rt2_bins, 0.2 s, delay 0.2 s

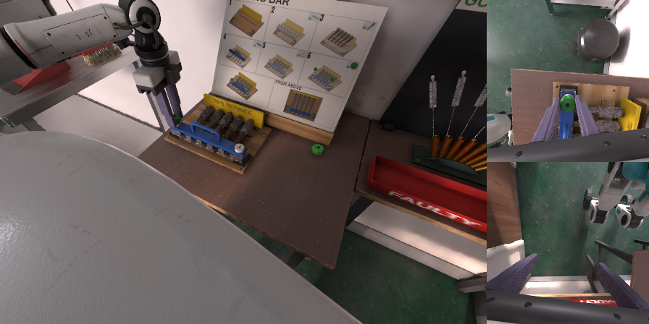R 330 -345 224, 0 0 -100, 0 100 0, 128. L 378 495 71, 0 0 -100, 93 37 0, 31. Base. Head 38 52. Camera 130 46 461, 49 38 -78, 62 -79 0

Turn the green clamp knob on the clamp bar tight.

0 128 128 128 128 128 128 0 128 128 128 128 128 49 212 128 128 128 128 128
